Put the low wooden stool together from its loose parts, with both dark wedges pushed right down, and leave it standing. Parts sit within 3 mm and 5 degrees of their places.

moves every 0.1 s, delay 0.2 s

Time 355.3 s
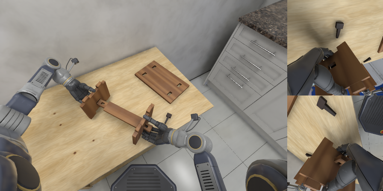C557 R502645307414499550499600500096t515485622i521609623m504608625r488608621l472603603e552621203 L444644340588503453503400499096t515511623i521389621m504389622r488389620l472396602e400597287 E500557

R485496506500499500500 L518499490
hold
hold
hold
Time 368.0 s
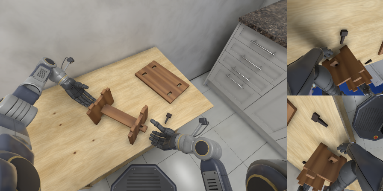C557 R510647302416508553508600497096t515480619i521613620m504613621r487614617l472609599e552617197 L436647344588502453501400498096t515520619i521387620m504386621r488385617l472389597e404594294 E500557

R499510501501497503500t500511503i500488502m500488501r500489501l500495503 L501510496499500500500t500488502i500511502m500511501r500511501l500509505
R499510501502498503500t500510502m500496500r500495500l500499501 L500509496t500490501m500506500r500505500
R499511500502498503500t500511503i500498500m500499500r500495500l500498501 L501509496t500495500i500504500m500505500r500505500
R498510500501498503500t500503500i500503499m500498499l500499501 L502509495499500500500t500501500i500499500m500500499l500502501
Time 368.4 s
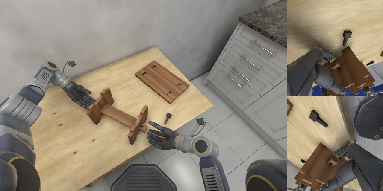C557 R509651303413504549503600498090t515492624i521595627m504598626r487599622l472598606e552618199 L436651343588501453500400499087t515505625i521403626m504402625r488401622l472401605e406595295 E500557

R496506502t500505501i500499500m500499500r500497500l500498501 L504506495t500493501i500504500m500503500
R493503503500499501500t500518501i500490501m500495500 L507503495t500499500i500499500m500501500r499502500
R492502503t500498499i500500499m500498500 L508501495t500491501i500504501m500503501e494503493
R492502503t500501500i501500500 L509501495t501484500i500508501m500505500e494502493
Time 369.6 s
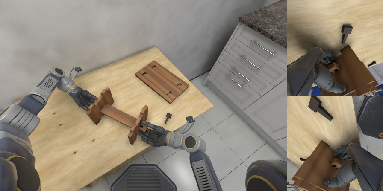C557 R500656307412500547500600500076t515502625i521593626m504593626r487595622l472595607e553622205 L443656338588500453500400500079t515500625i521406626m504406625r487405622l472404607e404600289 E500557

R501501499 L501500499
R505501497m500503500 L496500501500500499500
R513500492 L488500506m500498500
R521500488 L481499510
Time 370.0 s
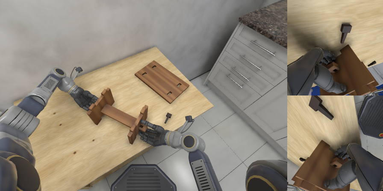C557 R500656308412500547500600500079t515500624i521594626m504594626r487595622l472595607e553622205 L444656338588500453501400500079t515500625i521406626m504407625r487405622l472404607e404601288 E500557

R522496488 L479495510
R520491489 L481490509
R516484491 L486482507
R511480494m500499500 L491478504m500501500
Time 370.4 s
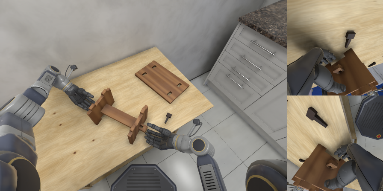C557 R508654303412500547500600500080t515500624i521594626m504596625r487595622l472595607e552620201 L436655342588500453500400500080t515500625i521406626m504405625r487405622l472404607e408596295 E500557

R506486496 L496485501
hold
Rm500499500
hold
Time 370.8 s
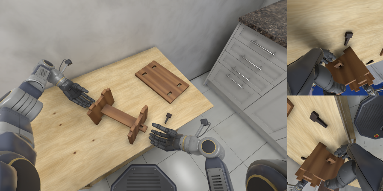C557 R512648301412500547500600500080t515500624i521594626m504595625r487595622l472595607e551618198 L432648344588500453500400500080t515500625i521406626m504406625r487405622l472404607e408592298 E500557

hold
hold
L500499498t500501500m500501500
Lt500503500i499497500m500514497r500507500l501502501
Lt500507499i497492499m501539481r501533491l502520504
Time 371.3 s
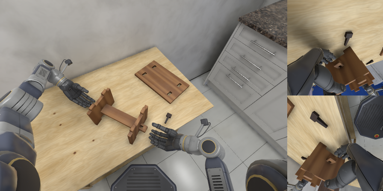C557 R512648301412500547500600500080t515500624i521594626m504595625r487595622l472595607e551618198 L432648344588500453500400500080t515500625i521406626m504406625r487405622l472404607e408592298 E500557

Lt500509499i495490499m502545463r502551468l506547492
Lt500509498i496492498m502532457r503543451l507554466
R501499499 Lt500505499i497496499m501514472r502520458l504533453
Lr501504475l501510464
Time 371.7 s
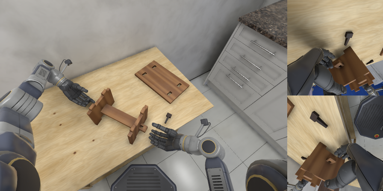C557 R512648301412500547500600500080t515500624i521594626m504595625r487595622l472595607e551618198 L432648344588500453500400500071t515507624i518398625m505443607r488439611l475428610e408592298 E500557

Lm500501494l499498485
Lr500501497l501500497
R505494499 L498496499501500504500t500487502i500508502r500500499l501500496
R512485499 L493491498502501511500t500484502i500512502
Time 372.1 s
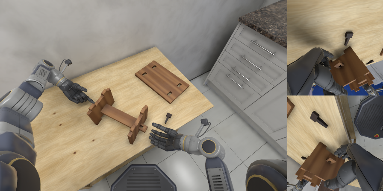C557 R512648301412500547500600500080t515500624i521594626m504595625r487595622l472595607e551618198 L432648344588500453500400500072t515512623i515394624m506457578r490460567l478461563e408592298 E500557

R521478499 L486488496504501518500t500486501i500512501m500500499e468492475
R530477499 L480488494505500524500t500490500i500512500
R532482499 L476490491506498527500t500491500i500511500
R529491500 L474492490507497528500t500489500i500512500
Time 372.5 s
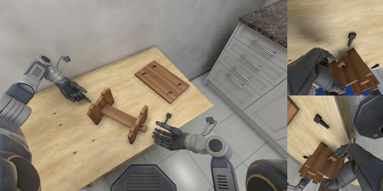C557 R517643301412500547500600500080t515500624i521594626m504595625r487595622l472595607e550618199 L429646343586515452516401497051t515497625i515406626m506456575r490460566l479461560e399591291 E500557

R521498500 L473496489506496528500t500489500i500512500
R510501499 L473500489505494528500t500491500i500511500e482485479
R503500499 L475503490504492528500t500494500i500505500
L476505491503489528500t500498500i500503500
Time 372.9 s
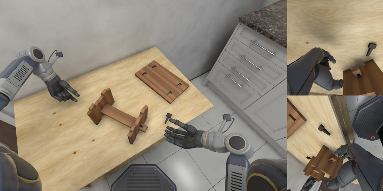C557 R529638301412500547500600500080t515500624i521594626m504595625r487595622l472595607e548621203 L416645340574554459555417490032t515486625i515420626m506456574r490460566l479461559e387585279 E500557

L479508493501486526500t500500499i500503499
L482509497498484525500t501493498i501510498m500500499r500500498l500499499
L486511501495483523500t500499500i500501500m500500501r500500499l500499500
L491512504493481522500m500500501r500500501e516498530
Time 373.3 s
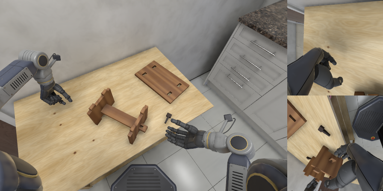C557 R529638301412500547500600500080t515500624i521594626m504595625r487595622l472595607e548621203 L404649337551582473585447498024t515481625i515426625m506456574r490460566l479461559e383581275 E500557

L496511507491481520500m500500501r500500501l500500501
L500510510489482518500
L503509509489485515500
L504505507492490511500
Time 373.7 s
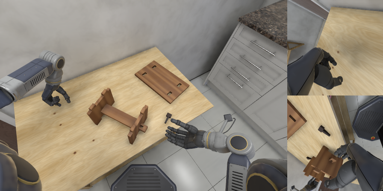C557 R529638301412500547500600500080t515500624i521594626m504595625r487595622l472595607e548621203 L399654339528593475594479527022t515479625i515428625m506456575r490460566l479460559e390581286 E500557

L503502505495494507500
L502501501
L501500499
hold
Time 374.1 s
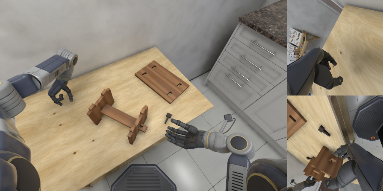C557 R529638301412500547500600500080t515500624i521594626m504595625r487595622l472595607e548621203 L399657342517593467590499544022t515480625i515428625m506456575r490460566l479461560e402582299 E500557

hold
hold
hold
R501501500
hold
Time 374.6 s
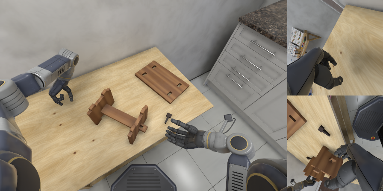C557 R529638301412500547500600500080t515500624i521594626m504595625r487595622l472595607e548621203 L399657342517593466590500544022t515480625i515428625m506456575r490460566l479461560e403583299 E500557

hold
hold
B502497496
B507487485
B513472469
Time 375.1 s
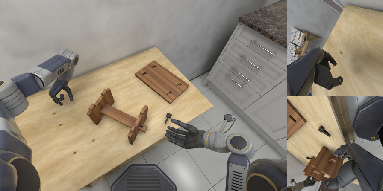C557 R529638301412500547500600500080t515500624i521594626m504595625r487595622l472595607e548621203 L399657342517593466590500544022t515480625i515428625m506456575r490460566l479461560e403583299 E500557

B517461457
B519458453
R504501500500500500500 L504498500500500501500 B517462458
B512473470
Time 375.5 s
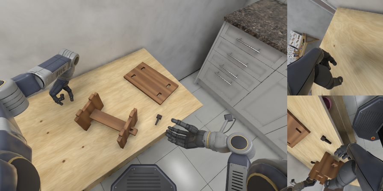C557 R531638302412500547500600500080t515500624i521594626m504595625r487595622l472595607e550621204 L401658343517593467590499544023t515480625i515428625m506456575r490460566l479461560e405583300 E500557

B505489487
hold
hold
R498499500
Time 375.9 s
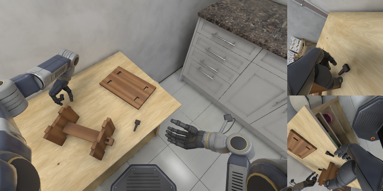C557 R528639300412500547499600500080t515500624i521594626m504595625r487595622l472595607e545621201 L398657341516593466590501544023t515480625i515428625m506456575r490460566l479461560e399583298 E500557

hold
hold
hold
hold
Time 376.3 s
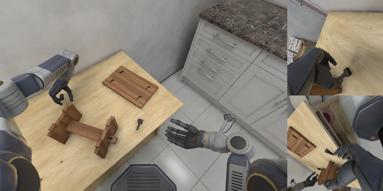C557 R530638301412500547500600500080t515500624i521594626m504595625r487595622l472595607e549621203 L400657343517593467590500545023t515480625i515428625m506456575r490460566l479461560e404583300 E500557

hold
hold
L500510498
L500521497
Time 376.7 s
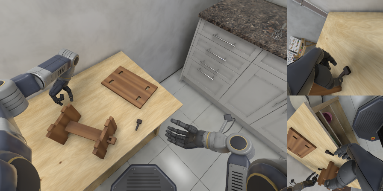C557 R529638301412500547500600500080t515500624i521594626m504595625r487595622l472595607e548621203 L399657342517593467590500545023t515480625i515428625m506456575r490460566l479461560e403583299 E500557

L500521496
L501517497
L501514497
L501511497
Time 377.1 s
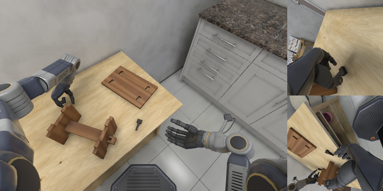C557 R529639301412500547500600500080t515500624i521594626m504595625r487595622l472595607e548621203 L399664341517593466590500545023t515480625i515428625m506456575r490460566l479461560e405586299 E500557

L501506499
hold
hold
hold
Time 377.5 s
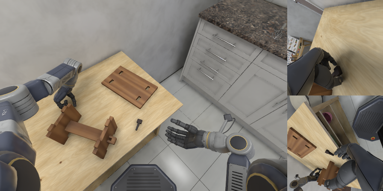C557 R529638301412500547500600500080t515500624i521594626m504595625r487595622l472595607e548621203 L399669341517593467590500545022t515480625i515428625m506456575r490460566l479461560e407589300 E500557

Lt500490500i500508500
Lt500486500i500512500
Li500512500
Lt501496499i500503499m500500499
Lt501493497i501507497m500500497r500500497l500500498
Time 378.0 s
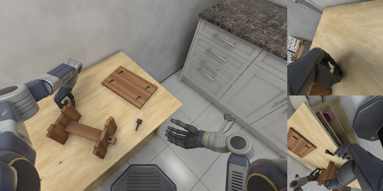C557 R529639301412500547500600500080t515500624i521594626m504595625r487595622l472595607e548621203 L399669341517593467590500545011t514472625i515434626m506456574r490460566l479461560e407589300 E500557

Lt501491497i501508497l501500497
L500495499t501494498i501505498m500500497r500500497
L500487499t501496499i500503499m500500497r500500497l501500498
L500482499m500500497l500500498
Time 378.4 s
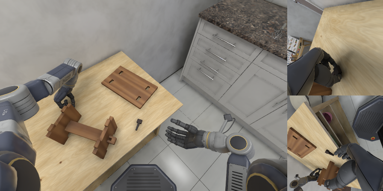C557 R529639301412500547500600500080t515500624i521594626m504595625r487595622l472595607e548621203 L399669341517593467590500544011t514471624i515435625m506456572r490460564l479461557e407589299 E500557

L501482499m500500497r500499498
L501487499l500499499
hold
hold
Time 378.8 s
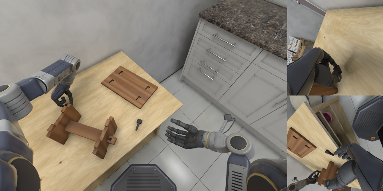C557 R529638301412500547500600500080t515500624i521594626m504595625r487595622l472595607e548621203 L399662341516593467590500544011t515471624i515434625m506456568r490460561l479460555e404586298 E500557

hold
L499492497505505497500e483491490
L498484495510510494500e468488475
L497477491514513491500e460488462
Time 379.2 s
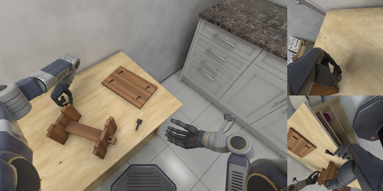C557 R529639301412500547500600500080t515500624i521594626m504595625r487595622l472595607e548621203 L399662341517593467590499544011t515471624i515434625m506456568r490459561l479460555e403586298 E500557

L497474490518516489500
L497473489519519488500t500494499i501505499r500499499l500500499
L498474490519520488500t500493498i501506499m500500499r500499498
L498476490519520488500i501507499m500499498l500500498
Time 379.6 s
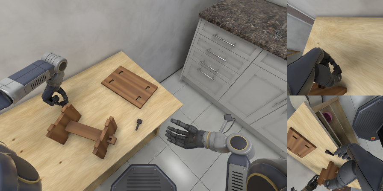C557 R529638301412500547500600500080t515500624i521594626m504595625r487595622l472595607e548621203 L398652338525596485595478520011t515471624i515434625m506456568r490459561l479460555e387580283 E500557

L498477489519520488500t500492498i501508498m500500497r499499498l500499498e484498440
L498479488518520488500m500500497r499499498l500499498e490500440
L499481488518521488500i501509498m500499497r500499498l500499498
L499484488518521488500t501493499i501507499
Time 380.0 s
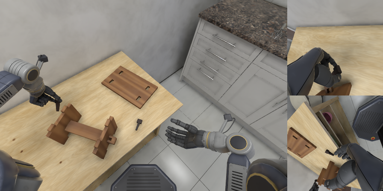C557 R529639301412500547500600500080t515500624i521594626m504595625r487595622l472595607e548621203 L397642335540591502590461482011t514471624i515434625m506456565r490458558l478459553e377579257 E500557

L499485487517521487500t501492498i501508498
L499487487517522487500r500500499
L499489488517522488500
L499492488517521488500
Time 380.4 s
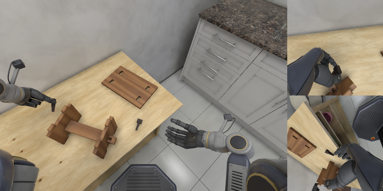C557 R529638302412500547500600500080t515500624i521594626m504595625r487595622l472595607e548621204 L397634330559580508570455445011t514471624i515434625m506455563r490457557l478458551e378583234 E500557

L500494488516522487500t501494499i501505499m500501501
L501497488516522487500t501495499i501504499m500501502r500500501l501501501
L501499488516522487500t501496499m500501503r500501502l501501502
L502501488516522486500i500504499m500500503r500501503l501501503
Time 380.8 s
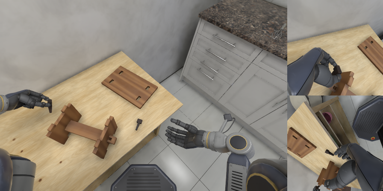C557 R529638302412500547500600500080t515500624i521594626m504595625r487595622l472595607e548621204 L397631325576565505538462416011t514471624i515434625m506455563r490457556l478458551e384593224 E500557

L503504488515523486500e503512518
L503507487515522486500m500500502r500500502e500508523
L504509488515522486500
L505511488514521486500
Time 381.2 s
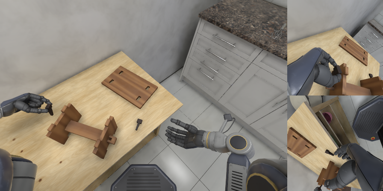C557 R529638302412500547500600500080t515500624i521594626m504595625r487595622l472595607e548621204 L398631319587548491501479402011t514471624i515434625m506456566r490458559l479460554e388601228 E500557

L505512489513518487500t501494499i501506499
L508515491509512491500m500500499r500500499
L510517494504506496500t501493498i501507498l500500499
L507511496t500496499i500505499
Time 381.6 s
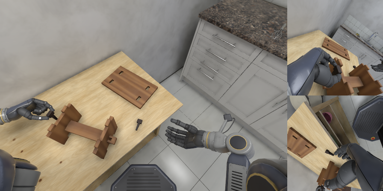C557 R529639301412500547500600500080t515500624i521594626m504595625r487595622l472595607e549621203 L400636314591533474471502404011t514471624i515434625m506456567r490458560l479460554e388604241 E500557

Li500504499
Lm500500501r499500501l500500501
L501499499
hold
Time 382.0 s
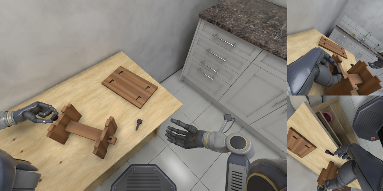C557 R529639301412500547500600500080t515500624i521594626m504595625r487595622l472595607e548621204 L402640313590532471468504405011t514471624i515434625m507456567r490458560l478460554e390606245 E500557

L502500499
L504503499500500502500
L505505499500499503500
L505505498500498503500
L504505498
L502504499
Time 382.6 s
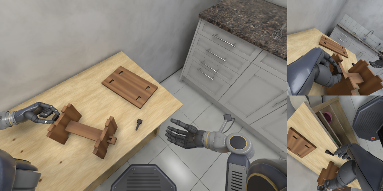C557 R529639301412500547500600500080t515500624i521594626m504595625r487595622l472595607e548621203 L403642313590534472469503405011t514471624i515434625m507456567r490458560l478460554e390607243 E500557

L501503499500500501500
L501503499
L501503499
L501503499
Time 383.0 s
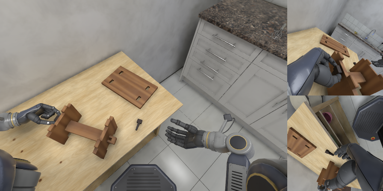C557 R529639301412500547500600500080t515500624i521594626m504595625r487595622l472595607e548621203 L404644312589535473470503405011t514471624i515434625m507456567r490458560l478460554e391608242 E500557

L501502499
L501501499
hold
hold
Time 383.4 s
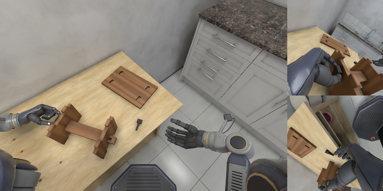C557 R529639301412500547500600500080t515500624i521594626m504595625r487595622l472595607e548621203 L404645312589536473470503405011t514471624i515434625m507456567r490458560l478460554e391608243 E500557

hold
hold
hold
L502499500
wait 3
L501507499500499501500e498499499
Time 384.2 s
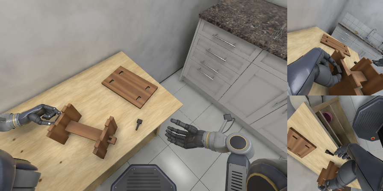C557 R529639301412500547500600500080t515500624i521594626m504595625r487595622l472595607e548621203 L404646313589536473470503405011t514471624i515434625m507456567r490458560l478460554e392608243 E500557

L501514498501499502500
L501516498501499502500
L501514498500499502500
L501511499
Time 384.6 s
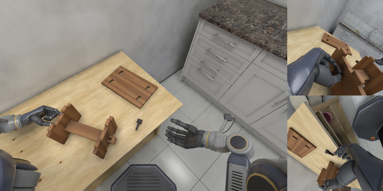C557 R529638301412500547500600500080t515500624i521594626m504595625r487595622l472595607e548621204 L404649312589537474471503404011t514471624i515434625m507456567r490458560l478460554e391608243 E500557

L501508499500500501500
hold
L501501499
hold
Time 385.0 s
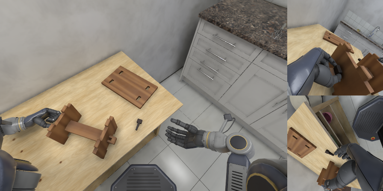C557 R529638301412500547500600500080t515500624i521594626m504595625r487595622l472595607e548621204 L404654312589539474471502404011t515471624i515434625m507456567r490458560l478460554e392609244 E500557

Li501506499
Lt499495499i501507499r500500499
Rt500498500i499502500m500494499r500498500 Lm500500499l501500499
Rt500495500i498506500m500474491r500483498l501492502
Rt500491500i496509499m501459474r501455480l504466501 Lr500500499
Rt500491499i495509498m502460458r502449456l507446480
Rt500494499m502475460r503466450l506454456
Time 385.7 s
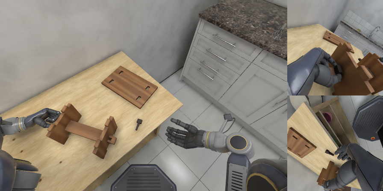C557 R529638301412500547500600500077t515496624i520598626m504577620r487584621l473590609e548621204 L404654312589539474471502404011t515471624i515434626m507456566r490458559l479460554e392609244 E500557

Rt500497499r501489469l503478456
Rl500498473
Rm500500497r500500498l500501492
Rr500500498l501500498
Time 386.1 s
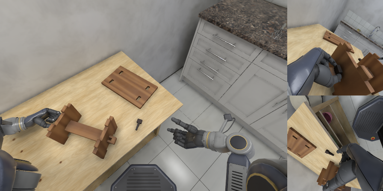C557 R529638301412500547500600500071t515488623i515605624m506544576r490540571l479537566e548621204 L404654312589539474471502404011t515471624i515434626m507456566r490458559l479460553e392609244 E500557

Rm500500499l501500498 Lt499493499i501507498
Rr500500498l500501498 Li501508498m500499499r500499499l500499499
Rr500500498 Lt499492498i501509497m500499498r500499498
Rr500500498 Lm500499498l500499498
Lm500500498r500499498
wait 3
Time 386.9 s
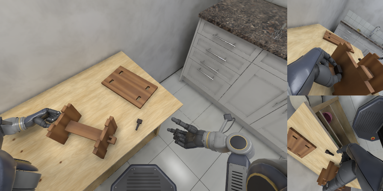C557 R529638301412500547500600500072t515488623i515605624m506543574r490540567l479539560e548621204 L404654312588539474471502404011t515471624i515435625m507455564r490457557l478458551e392609244 E500557

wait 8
R501496498505496497500t500505501i500496501 Li501508498
R501493498510491494500t500515502i500484502 Lt500497499i501503499
R501491498515487491500t500516501i500483501 Lt500501500i500499500
R501491498518484489500t500513500i500486500 Lt500502500i500498500
R502492499520483488500t500510500i500489500 Lt500503500i500497500
